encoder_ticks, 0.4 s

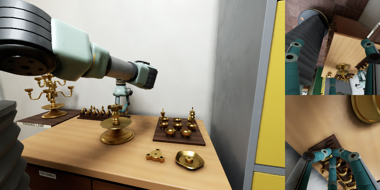R joints 60 63 -51 77 -144 121 69, 489 -510 968, -1 5 -100, 20 98 5, 4, tips 0 -11 146, 6 4 145, -10 6 146. L joints 89 30 -64 106 -116 125 40, 430 73 1152, -14 -28 -95, 99 4 -15, 142, tips 0 82 147, 71 -41 147, -71 -41 147. Torso joints 430. Base. Camera -272 -296 1198, 89 -42 -18, -43 -90 -2
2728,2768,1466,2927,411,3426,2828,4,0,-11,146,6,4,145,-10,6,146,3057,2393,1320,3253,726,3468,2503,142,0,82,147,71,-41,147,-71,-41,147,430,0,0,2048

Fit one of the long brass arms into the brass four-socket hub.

2782,2892,1473,3160,453,3552,2858,0,0,0,140,-3,-2,139,3,-4,137,3057,2394,1321,3255,726,3468,2505,142,0,82,147,71,-41,147,-71,-41,147,430,0,0,2048
